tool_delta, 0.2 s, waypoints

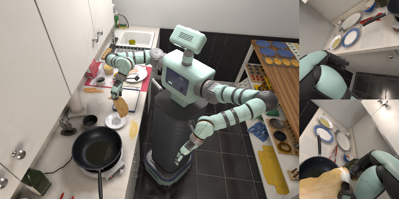R -171 775 758, -8 99 -11, -55 -14 -82, 0, tips 15 26 91, 17 38 89, 6 38 53. L 180 866 461, 0 100 0, 75 0 66, 81, tips 13 10 103, 18 -89 104, 3 -89 105. Base. Camera 1198, 1 71 70, 100 -2 0

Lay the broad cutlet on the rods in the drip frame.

R500500500500500500500t502514493i502490493 L500500500 B494495500
